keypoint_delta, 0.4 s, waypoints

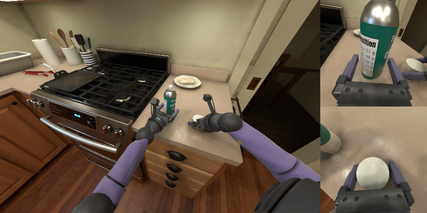R 174 381 336, -22 72 66, 95 0 32, 68. L 42 330 372, 53 1 85, 85 0 -53, 68. Camera 1318, 0 65 76, 100 0 0

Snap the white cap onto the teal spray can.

R499502501500499501500499501 L504503511499501501498500500
